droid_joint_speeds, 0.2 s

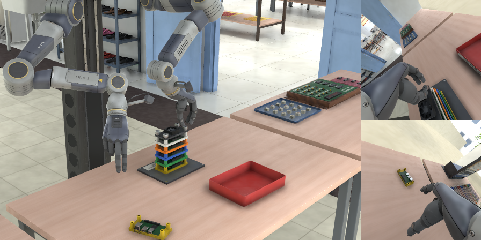R joints 67 54 -114 105 11 -84 98, 437 -274 948, 0 0 -100, 74 -68 0, 96, tips 15 -12 123, 24 105 124, 6 106 125, -10 40 66, -22 39 60. L joints -10 89 -128 76 -84 90 -5, 403 49 978, 0 0 -100, 2 -100 0, 20, tips 15 -29 124, 24 -63 125, 6 -65 125, -10 -40 66, -21 -39 60. Torso joints 742. Base. Camera 1619 -1250 1686, -64 67 -37, 72 69 1

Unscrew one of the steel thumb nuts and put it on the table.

[0.00, 0.01, 0.01, 0.01, 0.01, 0.00, 0.00, 0.00, 0.000, 0.000, 0.000, 0.000, 0.000, 0.000, 0.000, 0.000, 0.000, 0.000, 0.000, 0.000, 0.000, 0.000, 0.000, -0.01, 0.02, -0.03, 0.09, -0.09, -0.04, -0.03, 0.77, -0.005, 0.034, 0.010, 0.000, -0.023, 0.005, 0.000, -0.017, 0.005, 0.000, 0.000, 0.005, 0.000, 0.000, 0.010, -0.003, 0.000, 0.000, 0.00]
